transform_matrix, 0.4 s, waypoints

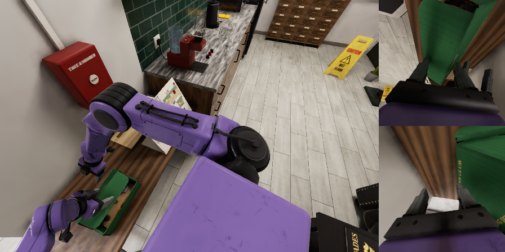R 602 -19 159, 28 41 -87, -94 -9 -34, 70. L 462 11 190, 17 -40 -90, 98 13 13, 61. Base. Head -59 53. Camera 88 -63 840, 31 -52 -80, -86 -51 0
right matrix: 0.215 -0.936 0.278 0.602 -0.909 -0.088 0.407 -0.019 -0.356 -0.340 -0.870 0.159; gripper: 0.070
left matrix: -0.064 0.984 0.168 0.462 0.906 0.128 -0.404 0.011 -0.419 0.127 -0.899 0.190; gripper: 0.061
base: 0.000 0.000 0.000
head: -1.030 0.920

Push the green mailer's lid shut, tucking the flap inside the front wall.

right matrix: 0.242 -0.921 0.306 0.626 -0.916 -0.113 0.385 0.019 -0.320 -0.374 -0.871 0.094
left matrix: -0.063 0.983 0.171 0.463 0.907 0.128 -0.402 0.011 -0.417 0.130 -0.899 0.189
